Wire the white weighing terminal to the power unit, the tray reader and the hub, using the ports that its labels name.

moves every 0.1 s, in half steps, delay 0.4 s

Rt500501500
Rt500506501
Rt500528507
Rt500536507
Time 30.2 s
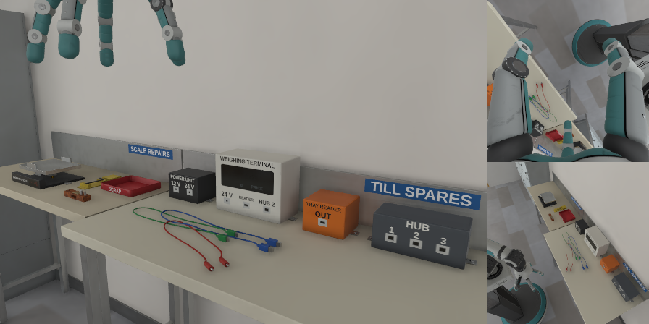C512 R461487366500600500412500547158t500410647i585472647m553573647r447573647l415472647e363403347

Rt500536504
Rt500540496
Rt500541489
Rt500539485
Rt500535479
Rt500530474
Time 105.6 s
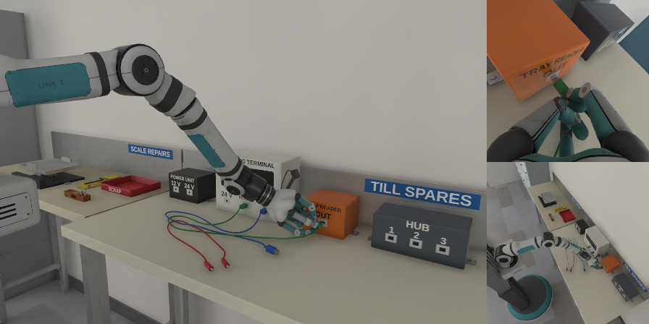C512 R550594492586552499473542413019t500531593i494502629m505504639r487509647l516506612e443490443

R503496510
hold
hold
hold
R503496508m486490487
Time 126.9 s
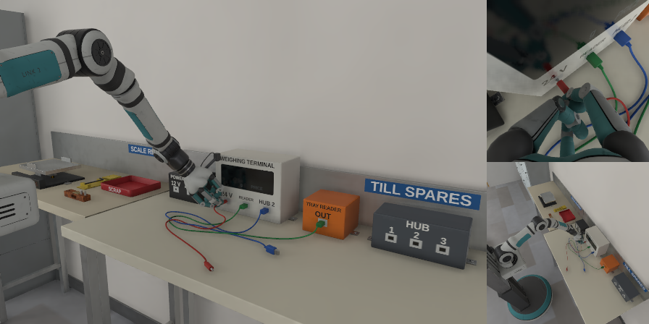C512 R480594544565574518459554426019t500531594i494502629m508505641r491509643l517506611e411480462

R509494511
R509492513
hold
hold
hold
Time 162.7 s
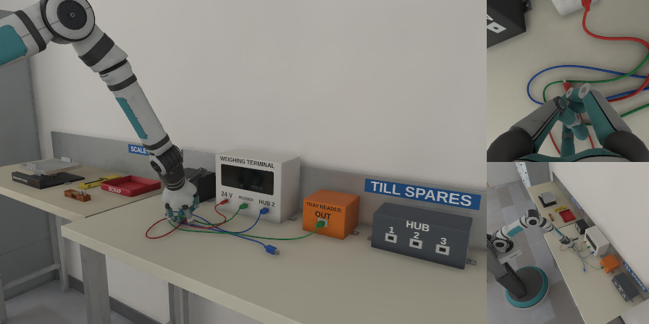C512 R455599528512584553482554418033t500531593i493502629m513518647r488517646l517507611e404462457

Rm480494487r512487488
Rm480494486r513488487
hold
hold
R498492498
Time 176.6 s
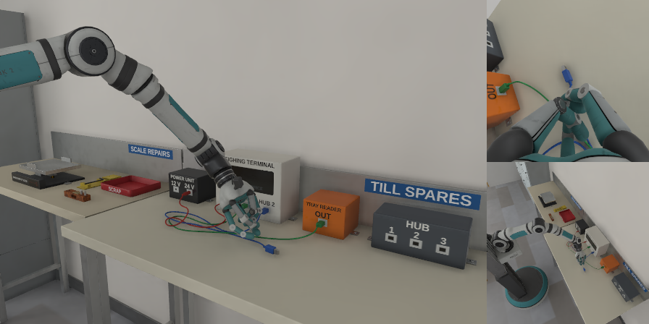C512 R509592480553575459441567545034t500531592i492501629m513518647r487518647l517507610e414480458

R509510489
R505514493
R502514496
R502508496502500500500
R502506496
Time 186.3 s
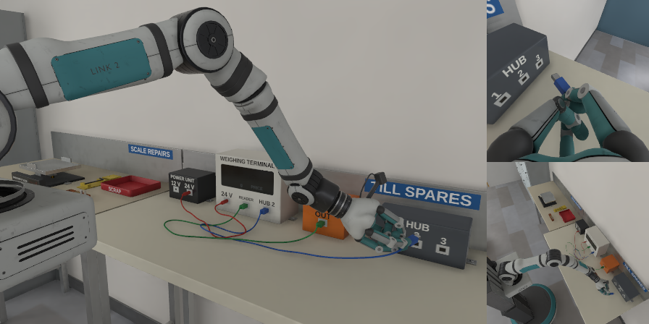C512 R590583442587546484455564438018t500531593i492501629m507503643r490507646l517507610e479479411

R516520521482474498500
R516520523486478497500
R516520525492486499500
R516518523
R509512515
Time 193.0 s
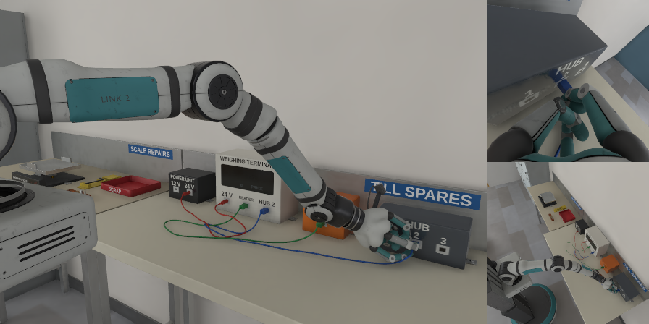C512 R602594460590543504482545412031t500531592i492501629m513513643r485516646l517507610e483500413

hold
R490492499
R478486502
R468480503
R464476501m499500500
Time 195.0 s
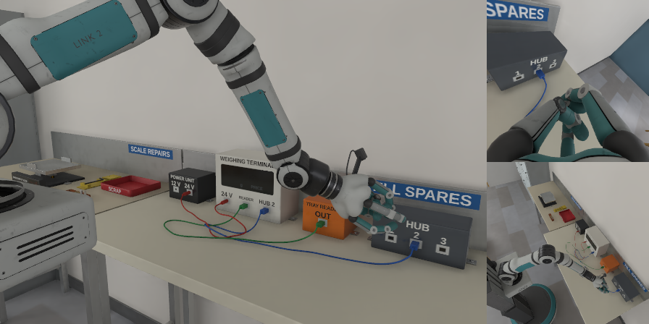C512 R583568443590543504483545412034t500531593i492501629m513518646r487518647l518507610e474461404

hold
hold
hold
hold
hold
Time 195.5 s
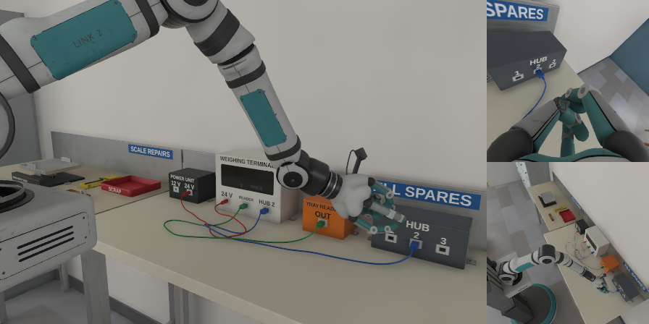C512 R583568442590543504482545412034t500531592i492501629m513518646r487518647l517507610e474461404

hold
hold
hold
hold
hold
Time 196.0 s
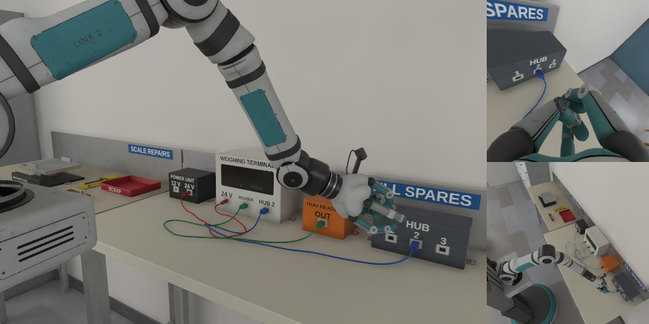C512 R583568442590543504482545412034t500531592i492501629m513518646r487518647l517507610e474461404

done
